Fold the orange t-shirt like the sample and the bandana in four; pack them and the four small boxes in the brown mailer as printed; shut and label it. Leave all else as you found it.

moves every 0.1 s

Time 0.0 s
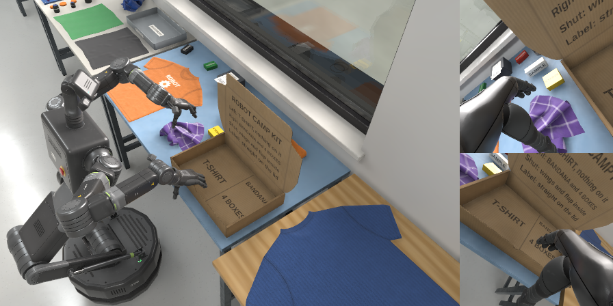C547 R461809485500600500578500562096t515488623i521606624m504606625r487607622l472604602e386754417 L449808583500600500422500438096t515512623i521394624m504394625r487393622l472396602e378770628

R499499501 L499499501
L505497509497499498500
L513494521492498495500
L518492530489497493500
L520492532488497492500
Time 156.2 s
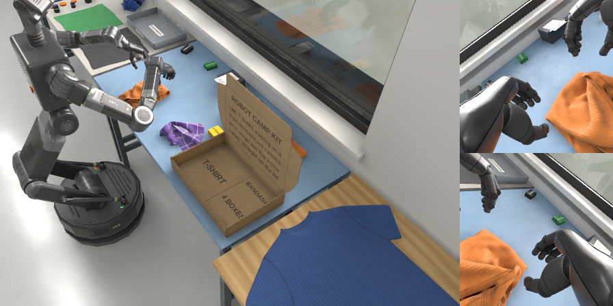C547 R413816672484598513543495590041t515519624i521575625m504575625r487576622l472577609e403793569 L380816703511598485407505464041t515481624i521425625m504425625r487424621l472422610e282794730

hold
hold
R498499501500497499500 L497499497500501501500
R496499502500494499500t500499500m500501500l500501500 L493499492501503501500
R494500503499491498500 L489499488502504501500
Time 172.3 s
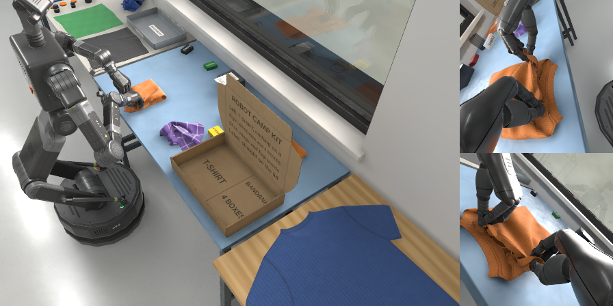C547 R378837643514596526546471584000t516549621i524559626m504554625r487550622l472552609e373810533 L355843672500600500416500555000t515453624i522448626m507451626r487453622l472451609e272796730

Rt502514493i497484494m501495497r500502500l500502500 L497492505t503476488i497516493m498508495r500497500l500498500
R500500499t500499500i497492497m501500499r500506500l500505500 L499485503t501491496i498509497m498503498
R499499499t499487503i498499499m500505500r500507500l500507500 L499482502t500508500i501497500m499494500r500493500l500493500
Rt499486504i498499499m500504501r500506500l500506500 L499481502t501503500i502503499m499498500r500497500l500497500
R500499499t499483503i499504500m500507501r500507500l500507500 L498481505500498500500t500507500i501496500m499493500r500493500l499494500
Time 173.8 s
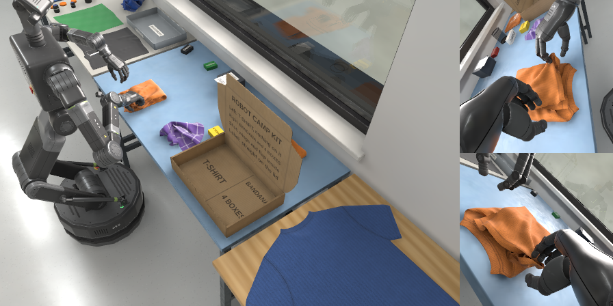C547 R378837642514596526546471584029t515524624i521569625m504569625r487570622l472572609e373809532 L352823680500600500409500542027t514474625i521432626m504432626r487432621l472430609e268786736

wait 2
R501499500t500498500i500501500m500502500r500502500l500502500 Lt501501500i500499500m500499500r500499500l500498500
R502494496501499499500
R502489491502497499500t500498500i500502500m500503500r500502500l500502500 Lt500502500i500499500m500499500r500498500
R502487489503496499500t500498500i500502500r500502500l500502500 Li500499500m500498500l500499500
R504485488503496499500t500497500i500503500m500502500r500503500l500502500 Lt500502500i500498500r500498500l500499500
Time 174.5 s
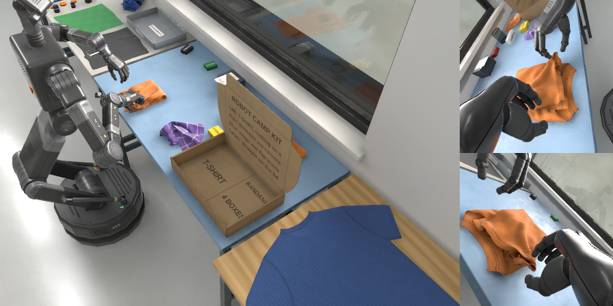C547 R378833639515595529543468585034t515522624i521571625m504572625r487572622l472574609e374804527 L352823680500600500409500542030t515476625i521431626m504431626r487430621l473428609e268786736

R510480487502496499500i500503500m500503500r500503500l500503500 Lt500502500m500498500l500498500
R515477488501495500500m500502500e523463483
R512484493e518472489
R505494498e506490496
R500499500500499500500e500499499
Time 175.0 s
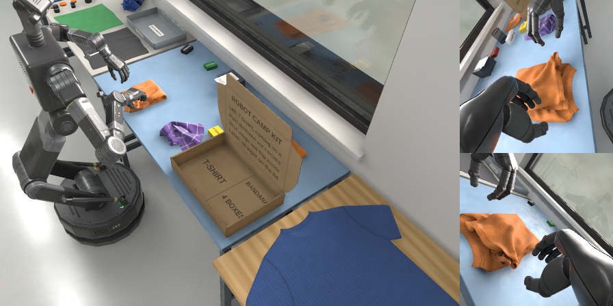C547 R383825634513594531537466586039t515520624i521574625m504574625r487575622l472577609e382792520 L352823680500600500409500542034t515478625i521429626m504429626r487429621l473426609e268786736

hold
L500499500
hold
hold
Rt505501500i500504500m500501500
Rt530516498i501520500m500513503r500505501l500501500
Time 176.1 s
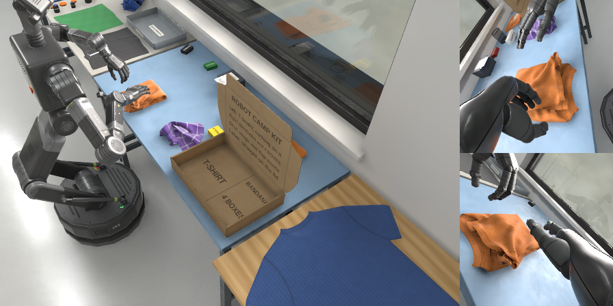C547 R383825634513594532536466587028t564599576i526638602m504645610r483639603l462615593e382792520 L352823680500600500409500542034t515478625i521429626m504429626r487429621l473426609e268786736

Rt489509495i501506493m500508492r499509491l498508493
Rt494503500l498506494
Rt497501500m501505495e503497501
Ri500501499e509492502
Rt498501500l500501499e513488502
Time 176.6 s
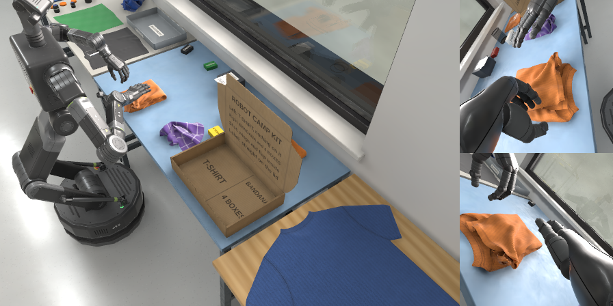C547 R383825634513594532536466587029t555604575i527643596m505653602r482645598l460623586e383790520 L352823680500600500409500542034t515478625i521429626m504429626r487429621l473426609e268786736

Rt500500499e513487503
Rt502500500e512487503
R500499500501501501500t501500500
R499499499502502503500
R498500498503503505500
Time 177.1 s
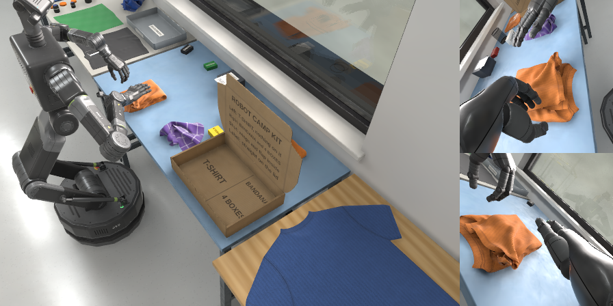C547 R383825634511594533539465585029t556604574i527643597m505653602r482645598l460623585e387786521 L352823680500600500409500542034t515478625i521429626m504429626r487429621l473426609e268786736

R497500497505503506500t501500500
R497502496506504507500t499500500
R497503496507505509500t501500500
R497504496507505509500
R496505496507505509500
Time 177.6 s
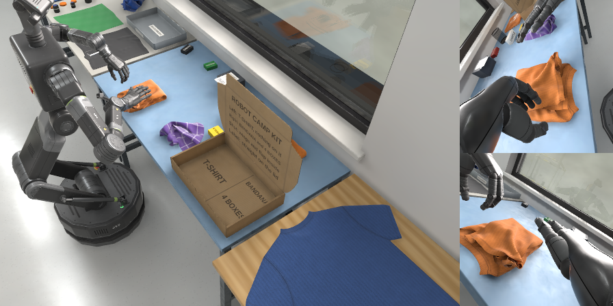C547 R381826632501590544551462577029t557603574i527643597m505653602r482645598l460623585e383784516 L352823680500600500409500542034t515478625i521429626m504429626r487429621l473426609e268786736

R496506497507505509500t498501500e491498492
R496506497507505509500
R496507496507505509500
R496508496507505509500t501500500
R496508496507505508500
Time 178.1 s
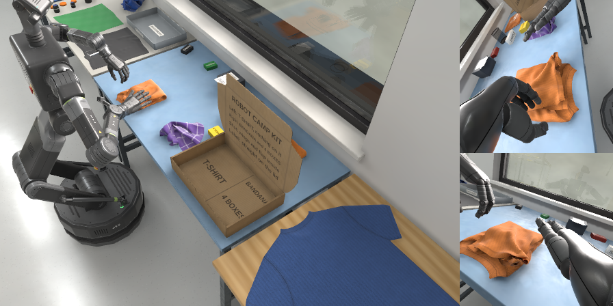C547 R378830631491583556564462567029t556604574i527643597m505653602r482645598l460623585e377784511 L352823680500600500409500542034t515478625i521429626m504429626r487429621l473426609e268786736

R496509497507505508500
R495509497507505509500t499500500
R495509497507505509500
R492511498507506508500
R489513501507507507500
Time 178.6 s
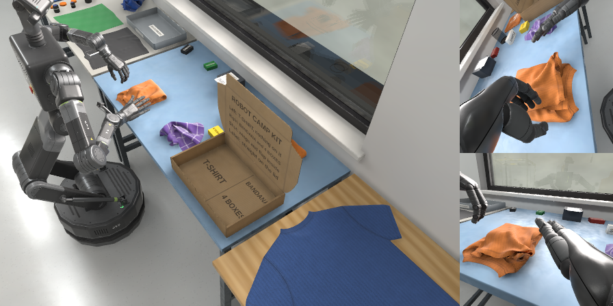C547 R374835629485573567576465554029t556603574i527643597m505653602r482645598l460623585e364790508 L352823680500600500409500542034t515478625i521429626m504429626r487429621l473426609e268785736

R486514505507508507500t498501500e462526503
R485515509506508507500t501500500e461528508
R484513515502506502500t501500500e471526513
R485511519496504496500t500500501e486523518
R486509520492502492500t499500500e495523521
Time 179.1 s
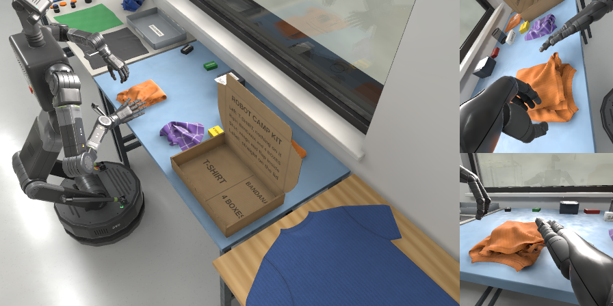C547 R366842636491570571583465545029t556604575i527643597m505653602r482645598l460623585e348804513 L352822680500600500409500542034t515478625i521429626m504429626r487429621l473426609e268785736

R486509520491502491500e494524523
R488508518491502491500e492521522
R492507513491502492500
R495507509491501492500
R498507506491500492500
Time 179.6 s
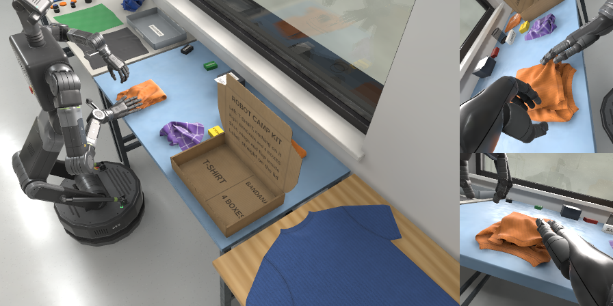C547 R362847643506581558578460548029t556604574i527643597m505653602r482645598l460623585e344814524 L352823680500600500409500542034t515478625i521429626m504429626r487429621l473426609e268786736

R499506505491500492500
R499506504491500491500
R499506504491500491500
R500506504491500492500
R500507503491500492500
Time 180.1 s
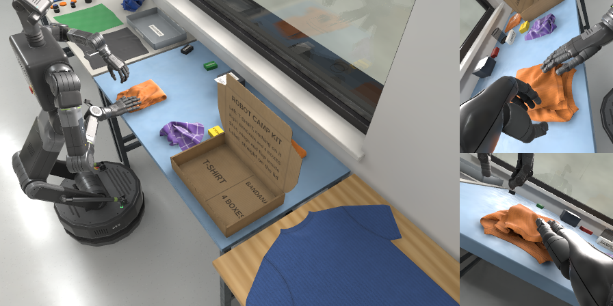C547 R361851645519588544571457555029t556604574i527643597m505653602r482645598l460623585e341819530 L352823680500600500409500542034t515478625i521429626m504429626r487429621l473426609e268786736

R500507502491500492500
R500507502492500492500
R500508502493499493500e500505509
R500507501494500495500
R501505501496500496500
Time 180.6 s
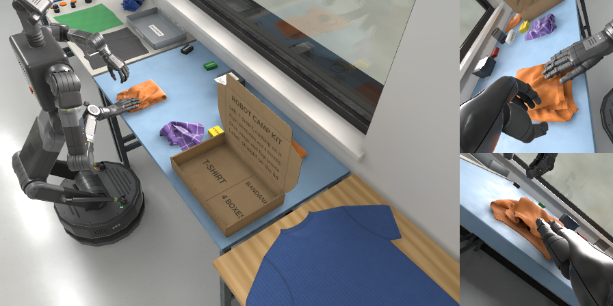C547 R362855645531590532566456561029t556604574i527643597m505653602r482645598l460623585e340822535 L352823680500600500409500542034t515478625i521429626m504429626r487429621l473426609e268786736

R501503500497500498500
R501501500499500499500
hold
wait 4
R502500501
hold
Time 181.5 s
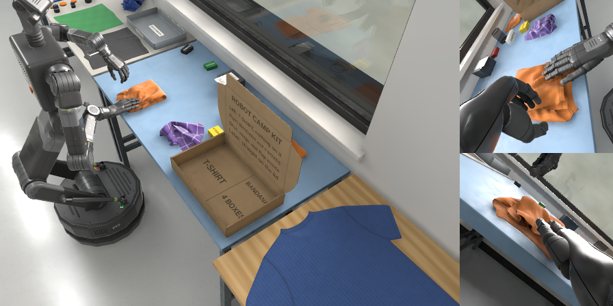C547 R362856645532590531565456562029t556604574i527643597m505653602r482645598l460623585e339822536 L352823680500600500409500542034t515478625i521429626m504429626r487429621l473426609e268786736

hold
R501500500
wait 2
R501495500
R502489500
R504481499499500501500
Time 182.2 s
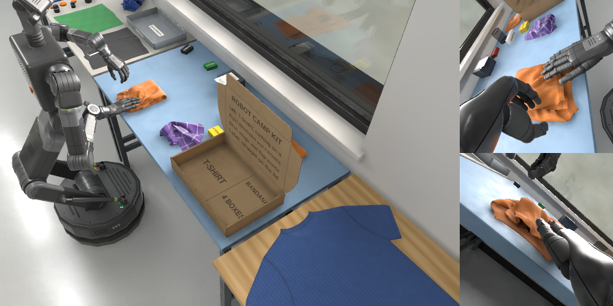C547 R362853645532590531565456562029t556604574i527643597m505653602r482645598l460623585e339822536 L352823680500600500409500542034t515478625i521429626m504429626r487429621l473426609e268786736

R506475498
R508473498499499501500
R510473497498498502500e516499502
R513474495497497503500e521498501
R515475495496496503500e524496501
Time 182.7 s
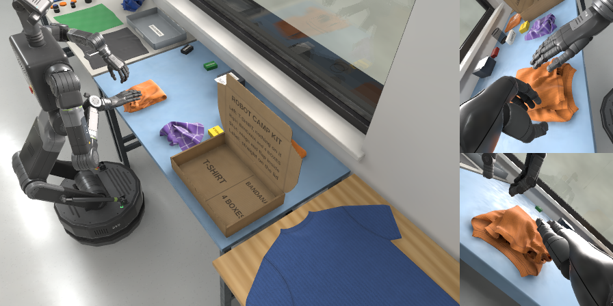C547 R366840644529592529564460565029t556604574i527643597m505653602r482645598l460623585e346822536 L352823680500600500409500542034t515478625i521429626m504429626r487429621l473426609e268786736

R517477493496495503500e528494500
R520478492496495503500e531492499
R521481492496496503500e531490497
R517487495498497502500e523491498
R508494498
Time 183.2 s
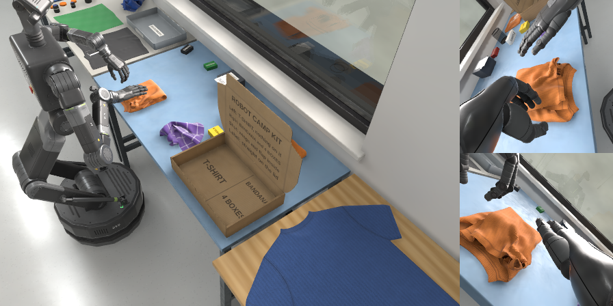C547 R376830640522594525561467573029t556604574i527643597m505653602r482645598l460623585e360817536 L352823680500600500409500542034t515478625i521429626m504429626r487429621l473426609e268786736

hold
R500499500
hold
L501499500500499500500
R505499504499500501500 L501498504500497500500
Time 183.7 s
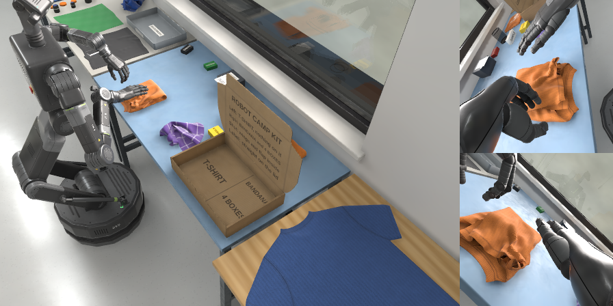C547 R376829640522594525560467573029t556604574i527643597m505653602r482645598l460623585e361817535 L352823680500600500409500542034t515478625i521429626m504429626r487429621l473426609e268786736

R511498508499501501500 L501497508500495500500
R517496514499501502500 L502495515500491501500
R522494519498502502500 L503494520500488500500i500499500r500499500
R525490522497503503500 L504493523500485500500
R525487524497503503500 L503492525500483500500
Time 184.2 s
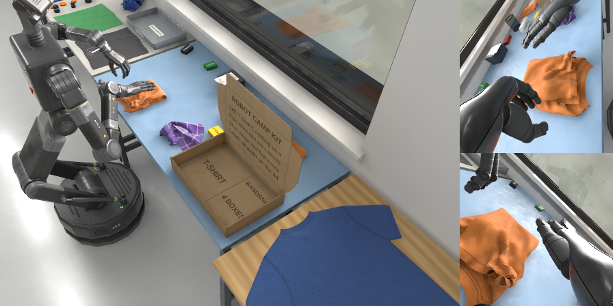C547 R385827647519596521564472572029t556604574i527643597m505653602r482645598l460623585e367820548 L353820688500600500403500525034t515478625i521428626m504429626r487428621l473426609e265784737

R524485524497503504500 L504490527500483500500
R521483523496504505500e521497544 L503491527500483500500t500501500m500499500l500499500
R518480523494506507500 L504491527501482500500
R515477524492507508500 L504491527501482500500
R511475523492507508500 L503491525500484500500
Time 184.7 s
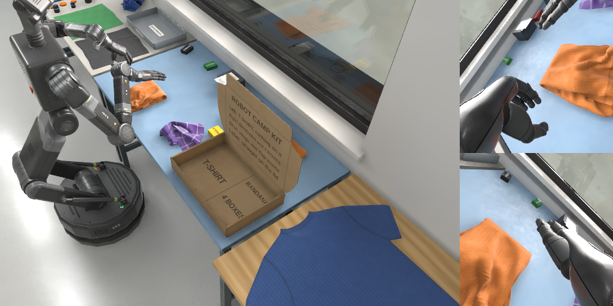C547 R395818660509599509573487568029t556604574i527643597m505653602r482645598l460623585e378818574 L355815703500600500400500492035t515478625i521428626m504428626r487428621l473425609e262781738

R506475521493506507500e518481549 L502492522500486501500
R503478516495505506500e521478535 L502493517500488501500
R502483511496503504500e520479522 L502495512501491500500
R501490505498502502500e512486511 L501497505
L501498500500499500500
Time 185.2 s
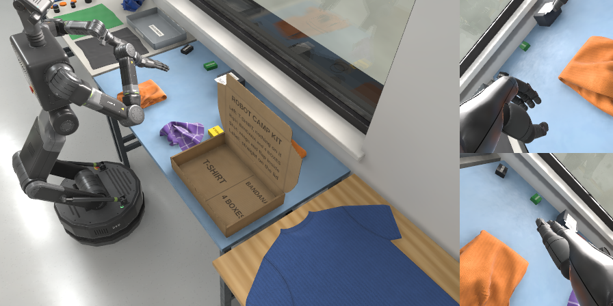C547 R397808668500600500578500562029t556604574i527643597m505653602r482645598l460623585e387808591 L356813712500600500404500473035t515478625i521428626m504428626r487428621l473425609e262780738

R500499499 L500498499
hold
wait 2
R500499498 L500499498
L500499497
R500499498
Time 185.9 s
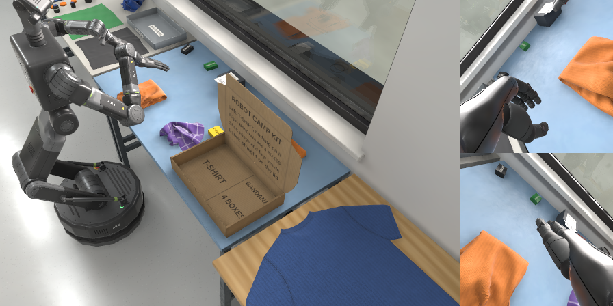C547 R397808668500600500578500562029t556604574i527643597m505653602r482645598l460623585e387808591 L356813712499600500404499473035t515478625i521428626m504428626r487428621l473425609e262780738

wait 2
Rt501499500i500499501
Rt516486508i499493508m500496504r500499501
Rt523459526i496480518m499485513r502492508l502498503
Rt506430542i495471523m499469520r503483515l504495506
Rt465412543i496472518m499466516r504476517l508488512
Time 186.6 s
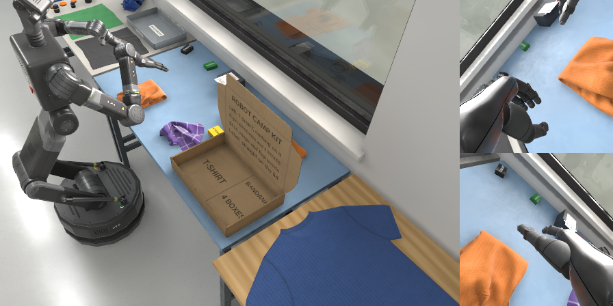C547 R397808668500600500578500562049t577566599i523625614m504637616r484636606l462621588e387808591 L356813712499600500404499473035t515478625i521428626m504428626r487428621l473425609e262780738

Rt444424525i498483509m500473510r503473515l509487512
Rt454457508i499491504m500484504r502479509
Rt478477497m500492501l503495504
Rt488491497m500496500l502496503
B500498500
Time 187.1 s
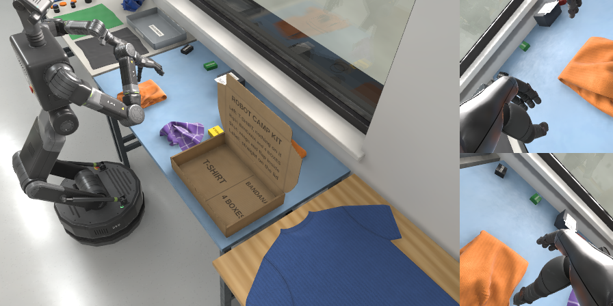C547 R397808668500600500578500562096t520489624i521606624m504607625r487607621l471607601e387808591 L356813712499600500404499473035t515478625i521428626m504428626r487428621l473425609e262780738

B500492500
B499482500
B499470500
L502498495501500500500 B499459501
B499450501
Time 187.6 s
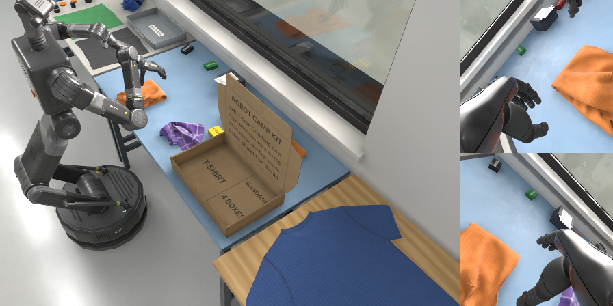C547 R403808658500600500578500562096t515488623i521606624m504607625r487607621l472605602e394808580 L362813702500600500404500473035t515478625i521428626m504428626r487428621l473425609e270780728

B498444501
B498439501
L499499500 B498436501
B498434500
B498434500
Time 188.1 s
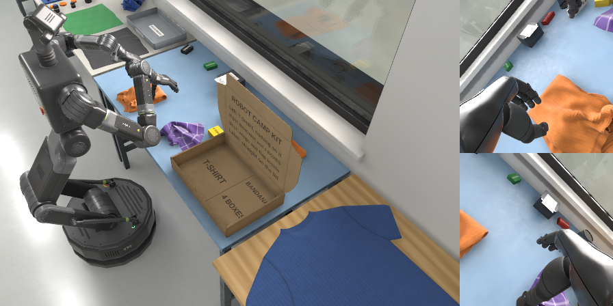C547 R421808630500600500578500562096t515488623i521606624m504607625r487607621l472605602e412808553 L380813674500600500404500473035t515478625i521428626m504428626r487428621l473425609e287780700

B498436501
B499441501
B499448501
B499456500
B499465500
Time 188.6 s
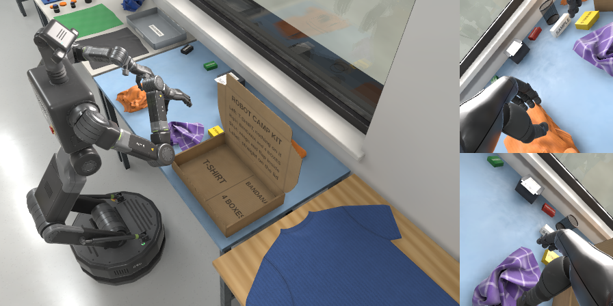C547 R439808604500600500578500563096t515488623i521606624m504607625r487607621l472605602e429808528 L397813648499600500404499473035t515478625i521428626m504428626r487428621l473425609e303780675

B499475500
B499486501
hold
hold
hold
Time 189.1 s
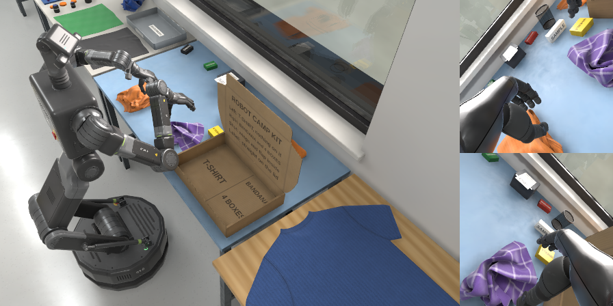C547 R442808599500600500578500563096t515488623i521606624m504607625r487607621l472605602e433808523 L401813643500600500404500472035t515478625i521428626m504428626r487428621l473425609e307780669

hold
hold
hold
hold
hold
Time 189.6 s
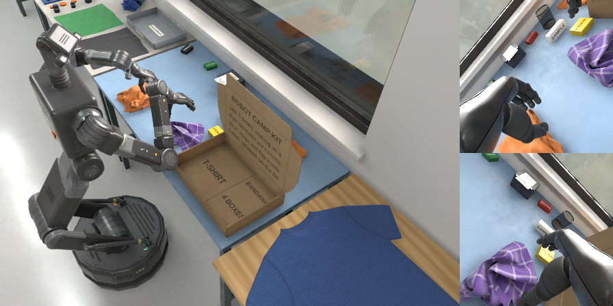C547 R442808599500600500578500563096t515488623i521606624m504607625r487607621l472605602e433808522 L401813643500600500404500472035t515478625i521428626m504428626r487428621l473425609e307780669

hold
hold
hold
hold
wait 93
R502499495500498500500t500501500i500499500m500499500r500499500l500499501 L503499493500502500500
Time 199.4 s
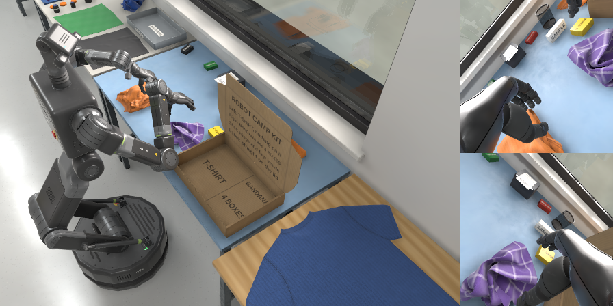C547 R442808599500600500578500563096t515488623i521606624m504607625r487607621l472605602e433808523 L401813643500600500404500473035t515478625i521428626m504428626r487428621l473425609e307780669

R504498492500496500500t500503501i500497501m500496500r500496500l500497502 L507499487500503500500
R506497488500495500500 L512499480500505500500
R507496484500493500500t500504501i500495501r500497500l500499501 L515500475500507500500t500499500i500501500m500501500r500501500l500501500
R509496481500491500500t500505501i500497501r500497500l500498501 L516501471500508500500
R510496480501491500500t500511502i500496501m500498500r500495500l500496502 L517501468500509500500
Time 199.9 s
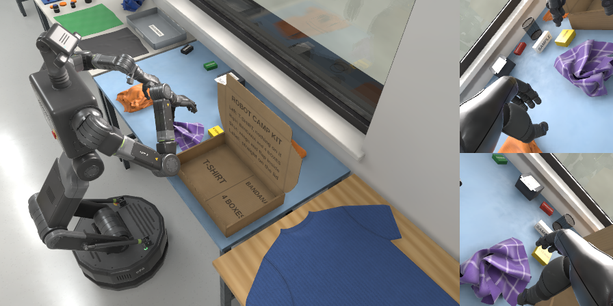C547 R446807592500600500569500572092t515494624i521601626m504603625r487601621l472600605e435808515 L408813631500600500401499484034t515478625i521429626m504428626r487428621l473426609e317784667

R510495480500490500500t500503500i500497500m500495500 L517502467500510500500t500499500m500501500l500501500
R510495480500490500500t500503499i500497499m500495500r500495500l500497501 L517503468501510500500i500501500r500501500
R510495480500490500500t500501499i500498499m500495500r500496500 L516504469501509499500
R510495480500490500500t500504500i500497500m500495500r500494500l500498501 L515503469500509499500t500499500m500501500l500501500
R509495480500491500500i500495500m500495500 L514504470499509500500
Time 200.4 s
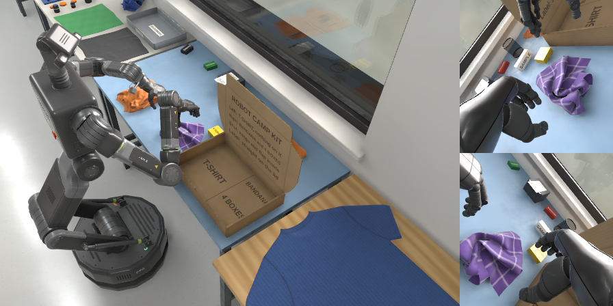C547 R452804581500600500555500584079t515501624i521595625m504595625r487593621l473593608e438806502 L417815614500600500400500502032t515477625i521430626m504430626r487429621l473427609e332790662

R509495480500491500500t500507500i500497500m500499500r500496500l499499500 L514505470500509500500t500498500i500501500r500501500l500501500
R510496481500490501500t500517500i500492501m500497500r500497500 L514506471500509500500t500499500m500501500
R510496480500490501500t500504500i500497500m500495500r500495500l500496501 L513507471500509499500l500501500
R510495481501491500500t499500500i500496500 L512509472500508499500e519505489
R509495481500490500500t500499500i500498499m500495500r500494500l500495501 L511513472500508500500t500499500
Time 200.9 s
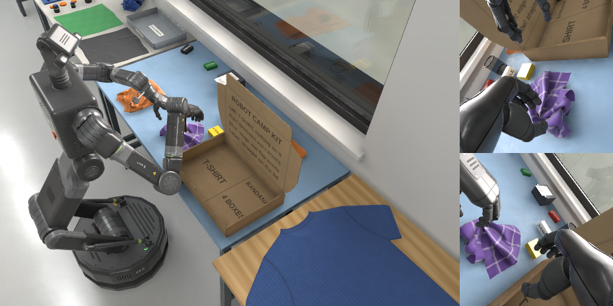C547 R457802571500600501539499592064t515509624i521588626m504589625r487587621l473589609e440803490 L424820598500600501402500518030t515476625i521431626m504431626r487430621l473428609e344794656

R509495481500490500500i500496500m500495500 L511516473500508500500
R509495481500491500500t500504500i500495500m500495500r500495500l500495500 L510519474499507500500i500501500m500501500r500501500
R508496482500491500500i500495500m500495500 L508520476499506499500
R507496484500492500500t500503500i500495500m500495500r500497500l500497500 L507519479500506499500
R505497488500494500500t500504500i500498500m500499500 L505515484500505500500
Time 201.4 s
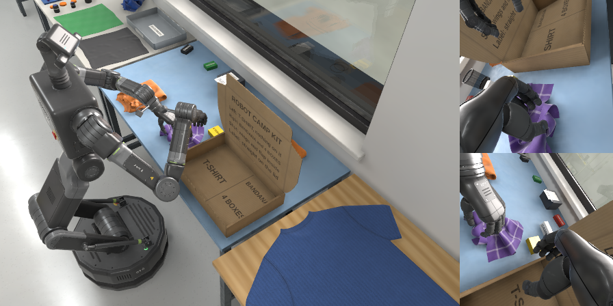C547 R462801561500600501523499597052t515513624i521580625m504581625r487581621l473582609e440800480 L430831586500600500405499530028t515475625i521432626m504432625r487431621l473428609e351799648

R504497492500496500500t501514499i500493500m500497500 L503510489500504500500
Rt500501500i500499500m500499500 L501504495
Rt500497500m500498500 L499501499
hold
hold
hold
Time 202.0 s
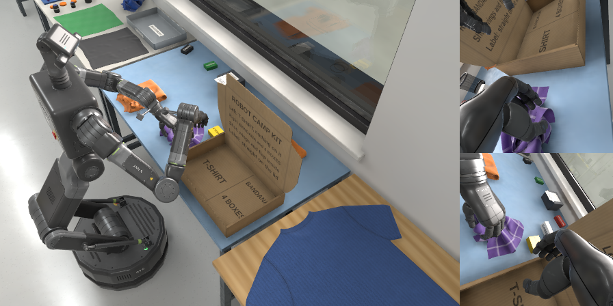C547 R463800560500600501521500598049t515515624i521579625m504579625r487580621l472582609e440799478 L430833583500600500405499533028t515475625i521432626m504432625r487431621l473428609e353800646

hold
L499499501
R498499501 L498499502
hold
hold
hold
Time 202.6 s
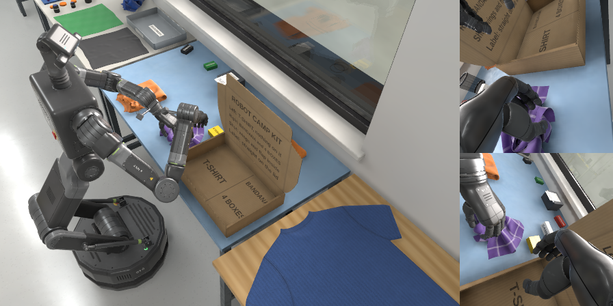C547 R463800560500600500521500598049t515515624i521579625m504579625r487580621l472582609e440799478 L430833584500600500405500533028t515475625i521432626m504432625r487431621l473428609e352800646

L500508500
L501517499
L501521498
L501520498499500499500
L500514499
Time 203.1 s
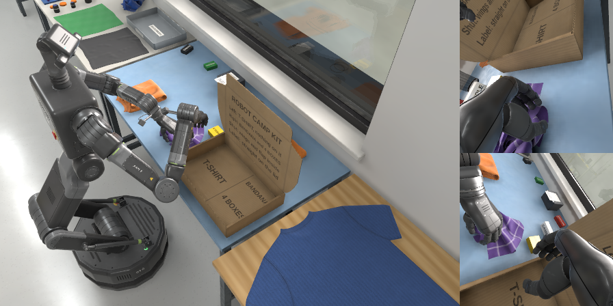C547 R463800560500600501521500598049t515515624i521579625m504579625r487580621l472582609e440799478 L431842583500600500405500533028t515475625i521432626m504432625r487431621l473428609e351803644

L499509501
L500506501
L499506500
L499503500
hold
Lt500499500i500501500r500502500l500502500
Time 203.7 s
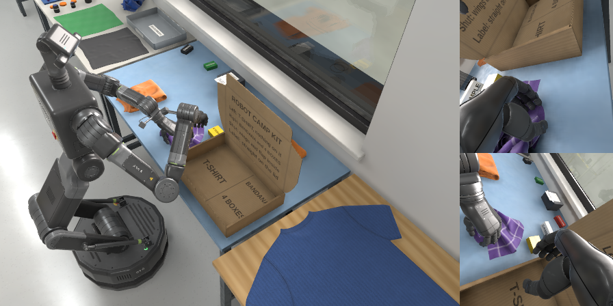C547 R463800560500600501521500598049t515515624i521579625m504579625r487580621l472582609e440799478 L431845583500600500405500533028t515475625i521432626m504432625r487431621l473428609e349804643

Lt500494499i500503499m500501500r500506500l500507500
Lt501490498i500505499m500502500r500506500
Lt501488497i500506498m500503499l500505500
Lt501490497i500506499m500503499r500503500l500503500
Lt501489496i500507498m500504499
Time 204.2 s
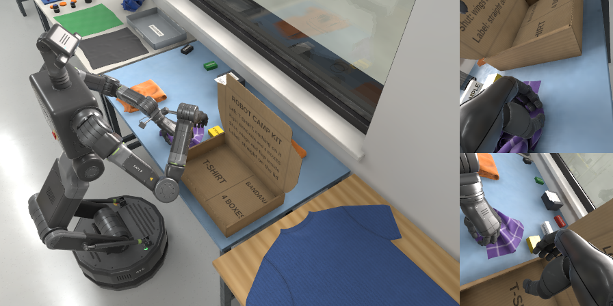C547 R463800560500600500521500598049t515515624i521579625m504579625r487580621l472582609e440799478 L431845583500600500405500533009t516462621i521439624m504436624r487438621l473436609e349804643

Ll500502500
L499500500t498509504i500496502m500499502r500498500l500499500
Lt498509504i500495502m500498502r500501500l500501500
Lt500498500i500501500m500501500r500502500l499502500
Lt500503501i500501501m500501501r500501500l499501500
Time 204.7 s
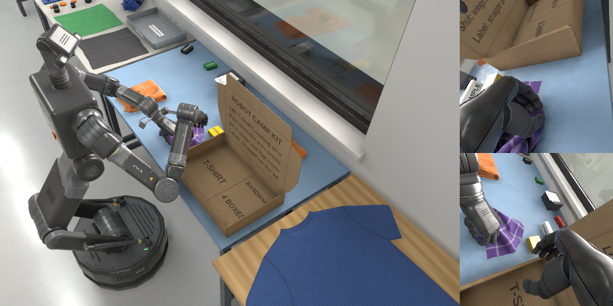C547 R463800560500600501521500598049t515515624i521579625m504579625r487580621l472582609e440799478 L431845583500600500405500533007t516461622i521440624m504439624r487440621l472438609e349804643

Lt500497500i500501500m500500501r500502500l500502500
Lt501492498i500504499m500501500r500502500l500502500
Lt501486495i500506497m500502499r500503500l500503500
Lt501488495i500506498m500503499
Lt501492497i499505499
Lt501489496i499507498m500503500
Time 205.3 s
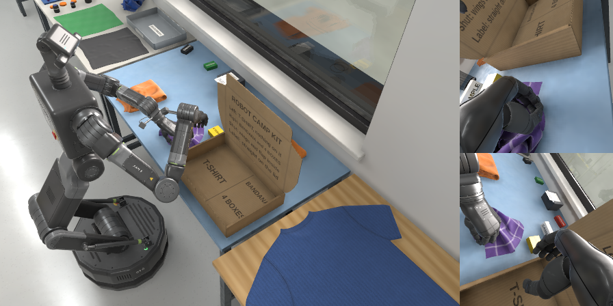C547 R463800560500600500521500598049t515515624i521579625m504579625r487580621l472582609e440799478 L431845583500600500405500533000t516453620i521443624m504442623r487443621l472441609e349804643

Lt503482491i499512496m501505499r500501500l500501500
Lt503482491i499513495r500502500l500502500
Lt504482490i499514494m500505498
Li499515494m500505498r500502500l500502500
Lt501511505i501499501m500498502l500503500
Lt501508505i501502501m500501502r500504500l500506500
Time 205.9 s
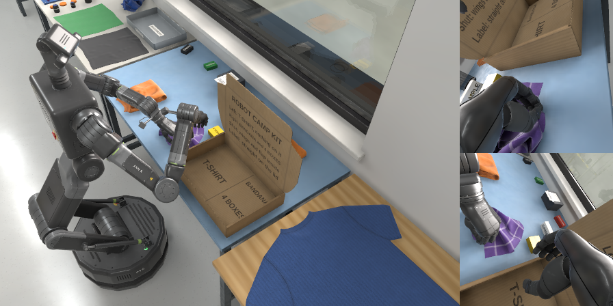C547 R463800560500600501521499598049t515515624i521579625m504579625r487580621l472582609e440799478 L431845583500600500405500533000t514451620i520443625m504445624r487446621l472444609e349804643

Li501503501m500502502r500504500l500506500
Lt500500502i500504500m500503501r500505500l500505500
Lt500498501i500506500m500504501r500505500
Lt500497500i500506499m500504500
Lt501496500i500508498m500505500
